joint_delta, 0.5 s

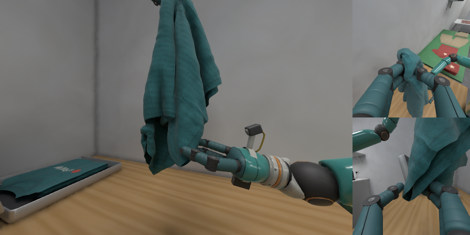R joints 63 56 -76 94 29 45 133, 463 -13 253, 9 97 24, 100 -9 2, 29, tips 0 -24 145, 12 22 147, -12 23 147. L joints 113 45 -38 52 -67 81 -119, 549 28 660, 29 -85 -45, -96 -28 -9, 0, tips 0 8 145, 12 -3 147, -12 -3 147. Torso joints 488. Base. Head 2 0. Camera 198 3 319, 100 4 0, 4 -100 0

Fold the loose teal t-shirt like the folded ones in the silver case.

R500500500500500500500481t500510500i500489500m500491500 L500500500500500500499500t500470480i500525485m500525484 B500500500 E500500
